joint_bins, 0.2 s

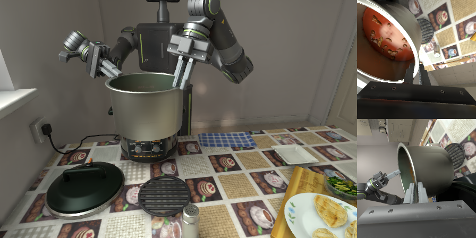R joints 72 -18 52 57 -81 -143, 597 265 1140, -8 89 -44, 7 -44 -90, 8. L joints 44 65 88 70 -110 23, 565 496 1140, 37 -9 -93, -16 97 -16, 12. Torso joints 716. Camera 995 812 1281, -73 -54 -42, -60 80 0

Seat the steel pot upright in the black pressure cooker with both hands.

109 128 165 126 106 138 0 113 139 162 147 133 161 0 128
